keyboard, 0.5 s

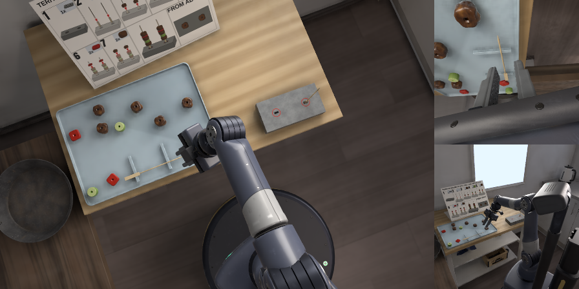R -100 956 79, -49 85 -17, 51 12 -85, 24. Base. Camera 1869, -1 99 12, 100 1 0

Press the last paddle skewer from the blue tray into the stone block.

> a85 f14 s22 k11 e7 j9
